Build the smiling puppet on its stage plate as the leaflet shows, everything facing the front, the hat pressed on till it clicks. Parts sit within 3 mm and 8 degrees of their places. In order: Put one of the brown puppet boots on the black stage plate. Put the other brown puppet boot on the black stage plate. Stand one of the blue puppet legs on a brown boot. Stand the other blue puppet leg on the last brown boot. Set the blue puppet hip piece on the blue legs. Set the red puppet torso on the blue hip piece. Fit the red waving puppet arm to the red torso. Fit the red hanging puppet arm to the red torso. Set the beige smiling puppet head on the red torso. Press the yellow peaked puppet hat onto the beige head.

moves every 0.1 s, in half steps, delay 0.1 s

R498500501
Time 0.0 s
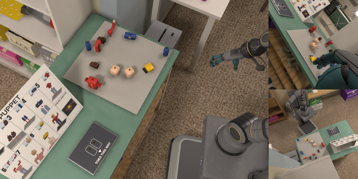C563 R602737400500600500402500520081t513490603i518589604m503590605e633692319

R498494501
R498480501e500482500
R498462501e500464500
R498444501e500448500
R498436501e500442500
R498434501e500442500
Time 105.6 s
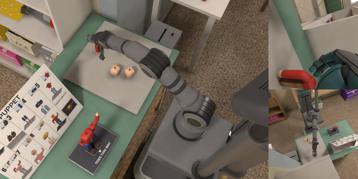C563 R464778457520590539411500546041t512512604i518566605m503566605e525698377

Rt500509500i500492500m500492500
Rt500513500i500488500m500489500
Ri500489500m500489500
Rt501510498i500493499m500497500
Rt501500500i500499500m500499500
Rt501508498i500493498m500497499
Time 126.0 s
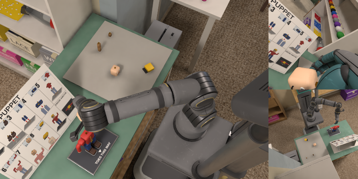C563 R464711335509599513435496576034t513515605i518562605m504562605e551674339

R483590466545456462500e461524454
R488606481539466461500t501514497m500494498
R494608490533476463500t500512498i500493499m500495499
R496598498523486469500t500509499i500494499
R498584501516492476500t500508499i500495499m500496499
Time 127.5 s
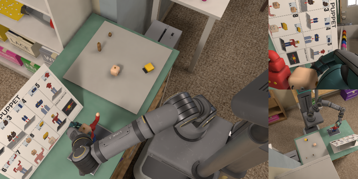C563 R461738330531581550415500553033t513516604i518561605m503562605e540682328

R500512504
R499514503
R499516503
R498516501
R501516502
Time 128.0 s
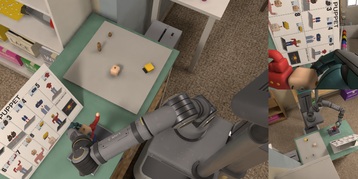C563 R461741330531581550415500553033t512516604i518561605m503562605e539683327

R501512502
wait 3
Rt500507499i500496499m500497499
Rt501500500i501500500m500499500
Rt500499500i500501500m500501500
Rt500499500i500502500m500502500
Rt500498500i500502500m500503500
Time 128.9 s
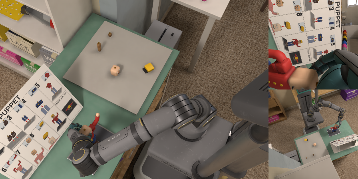C563 R461742330531581550415500553037t512514604i518563605m503564605e539683327

Rt500498500i500503500m500503500
Rt501492500i500508500m500508500
Rt501491500i500510500m500510500
hold
hold
hold
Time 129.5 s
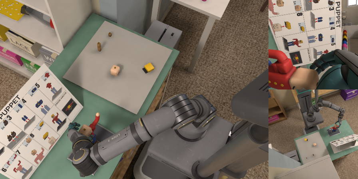C563 R461742330531581550415500553056t513505605i518573605m503574605e539683327

hold
R499484503
R499460503
R511438517498504501500
R527430542497514502500
R546450573494530506500
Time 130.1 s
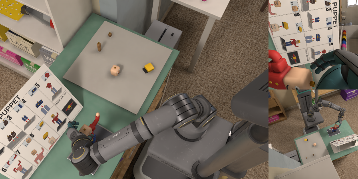C563 R462737331531581550416500553058t513504604i518574605m503575605e541681329

R564488602489548509500
R576522620487562513500
R582544626485572517500
R583552628486576519500
R583556628487578520500
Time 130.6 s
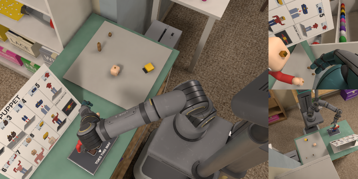C563 R476738353539588527444499583058t513504604i518574605m503575605e548675338

R584556626489578521500
R586556628492578521500
R587556627496578524500
R586556625499578524500
R588556624502578525500
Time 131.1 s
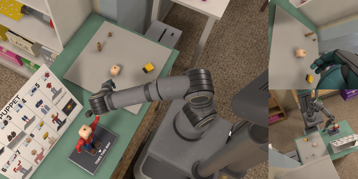C563 R490748375534594504488500599058t513504604i518574605m503575605e553673346

R587556623502578525500
R587556623505578523500
R587556623508578524500
R588558622511578521500
R588558622513578520500e455514514
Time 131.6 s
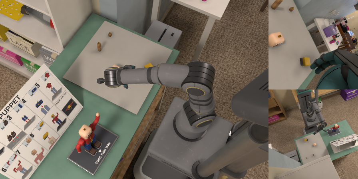C563 R506760398517598492541500591058t513504604i518574605m503575605e551673350

R587558620514576519500
R586558618516572518500
R580556612516560514500
R572552603513546509500
R561550585510530505500
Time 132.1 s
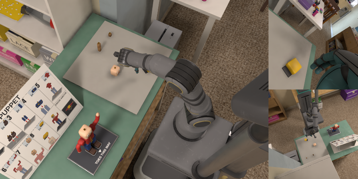C563 R522771422502600497579501562058t513504604i518574605m503575605e539679355

R545550564
R529542543
R517528523
hold
R502504503500500500500
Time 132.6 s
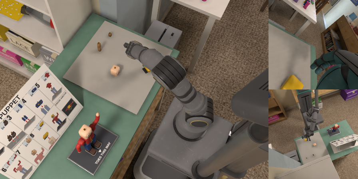C563 R529780433500600500585500553058t513504604i518574605m503575605e533683360

hold
hold
hold
R498516501
R498530501
R498544501500498500500
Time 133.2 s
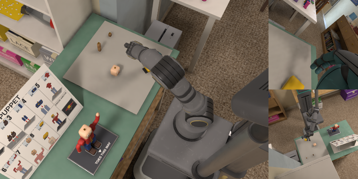C563 R529781433500600500585500553058t513504604i518574605m503575605e531684361

R498548501
R500548500
R498544501
R498538501
R498530501
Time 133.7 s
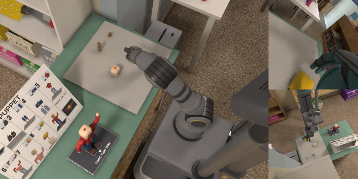C563 R529790433500600500584500554058t513504604i518574605m503575605e526689363

R500518500
hold
hold
hold
hold
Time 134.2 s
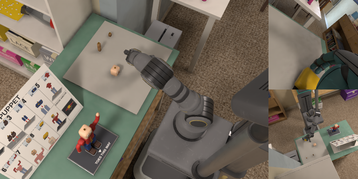C563 R529793433500600500584500554058t513504604i518574605m503575605e525690363

Rt500506500i499493500m500494500
Rt500512500i499488500m500489500
Rt500512500i500487500m500488500
Rt500510500i500495500m500490500
Rt500503500i500501500m500495500
Rt500498500i500500501m500499500
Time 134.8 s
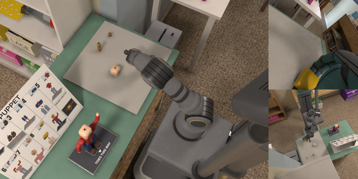C563 R529793433500600500584500554036t513515605i518564605m503563606e525690363

Rt501514497i500489498m500495498
Rt503531490i499478494m501489496
Rt504542482i499472490m501485495
Rt504539483i499475490
R501486502t504539483i500474490m500485495
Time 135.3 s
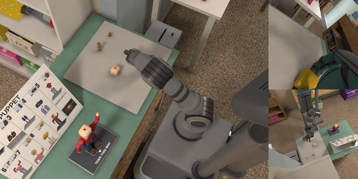C563 R529793433500600500584500554032t513517604i516561605m504561605e525690363

R501460502t503535486i500476492m500486496
R491430489500494500500t502529490i500480494m500489497
R477406467500486500500t501523494i500484496m500491498
R458398437500472500500t501516496i501489498m501493498
R440402408500454500500t500512498i501491499m501495499
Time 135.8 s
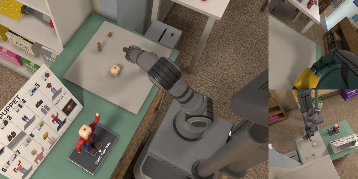C563 R526780429500600500580500559033t513516605i518561605m503561605e533682357

R425412389500440500500t500509498i500494499m501496499
R419420379499428498500t500508499i500495499
R414424375499424498500t500509498i500494499m500496499
R414424375499420498500t501515497i499491498m500494498
R413422373500420500500t502523495i499487497m500492498
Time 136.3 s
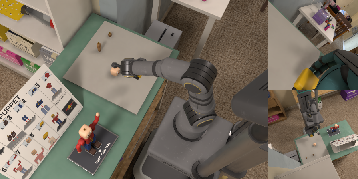C563 R511764405500600500546500589034t513515604i518561605m504561605e558672352

R413422373498420501500t503529491i499483495m500490497
R412422371498420501500t503530491i499482495m500489497
R412422371500420500500t502528491
R412420371499420498500t502526492i500483495m500490497
R412420371499420498500t502523493i500485496m500491497
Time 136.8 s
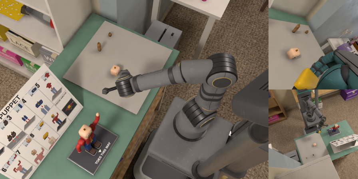C563 R494749380500600500493500600032t513516604i517561605m503561605e571671355

R412422371499418498500t501520495i500487497m500492498
R413422373498420501500t501516496i500490497m500494498
R413422373498420501500t501514497i500491498
R413422373498420501500t501513498i500492499m500495499
R413424373500422500500t501516497i499491498m500494498
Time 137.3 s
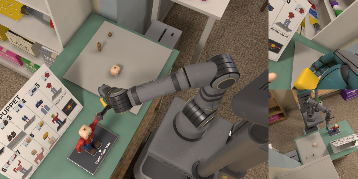C563 R476732352501600500438500579033t513515604i518561605m503561605e569671353

R414428375498428501500t502521495i499487497m500493498
R421448386498442501500m500492498
R434480402498458501500
R451516429498472501500t502522495
R469542458
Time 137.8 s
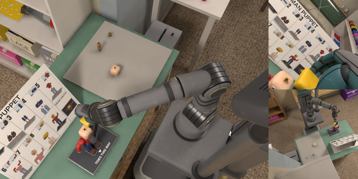C563 R463726332501600500416501554033t513516604i517561605m503561605e561671346

R485546484t501521495
R495534496
Rt501519496i500488498m501493498
Rt501518496i500489498
hold
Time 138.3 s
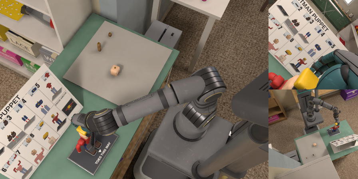C563 R462731330501600500415501552033t513516604i518561606m503561605e559672344

Rt500517496i500490497m500494498
Rt500515497i500491498
hold
Rt501517496i500490498
R500500504t501519496i499489498m500493498
R499500506t501520495i499488497
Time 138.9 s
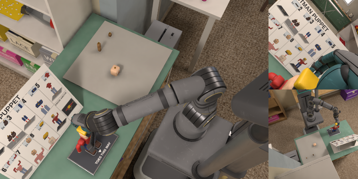C563 R462731330500600500415501552033t513515604i518561605m503561605e559672344

hold
hold
hold
hold
R502502503504498502500
R502506503505498504500
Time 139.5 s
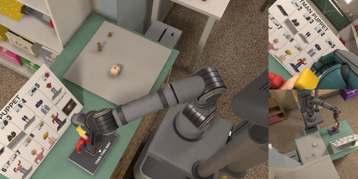C563 R461732330500600500415501552033t513516604i517561605m503561605e559672344

R502510503
R501514502
R499516503
R499518503
R499518503
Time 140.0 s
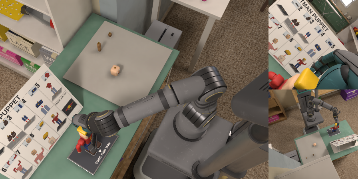C563 R462734331499600502414498552033t513516604i517561605m503561605e559672344

R499518503
hold
hold
R499506503
R499502503
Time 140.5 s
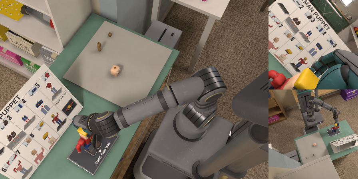C563 R462736331499600501414498552033t513516604i517561605m503561605e559672344

R499500503
hold
R498498501
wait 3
R499500503t501515497i500491498m500494498
Rt500505499i500497499m500498499
Rt500499500i500501500m500501500
Rt500499500i500501500
Rt500498500i500502500m500502500
Rt500498500i500502500m500503500
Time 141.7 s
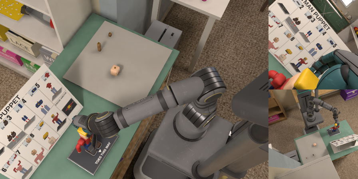C563 R462736331499600502414498552037t513513604i518562605m503563605e559672344

Rt500495500i500506500m500506500
Rt500489500i500511500m500511500
Rt500487500i500510500
Ri500507500
Rt500498500
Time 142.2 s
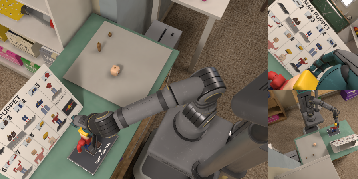C563 R462736331499600502414498552058t512503604i518573605m503573605e559672344

Rt500502500
R499496503
R501482502t500502500
R504464502
R524446504t500501500
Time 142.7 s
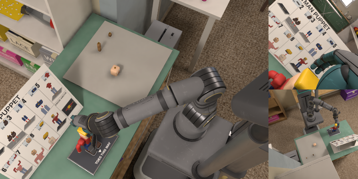C563 R462733330499600502414498552059t512503604i518574605m503574605e559672344

R546438506
R571440507
R586446509
R587454511e564502564
R581462508
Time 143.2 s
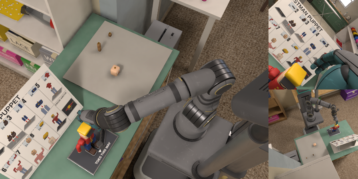C563 R472723331498600502414498552058t513504604i518574605m503574605e570671353

R565470509
R549478507
R531486504
R517492504
hold
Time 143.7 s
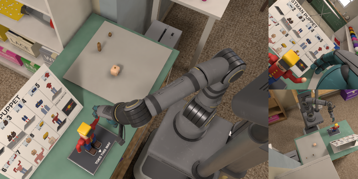C563 R483718333498600502414498552058t513504604i518574605m503574605e576672360

hold
hold
hold
hold
hold
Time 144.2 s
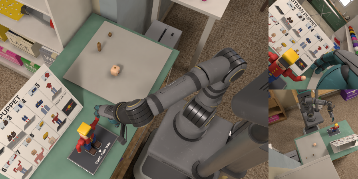C563 R484718333499600502414498552058t513504604i518574605m503574605e576672360

hold
hold
hold
hold
hold
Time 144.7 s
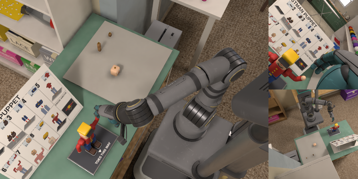C563 R484718333499600502414498552058t513504604i518574605m503574605e576672360

done
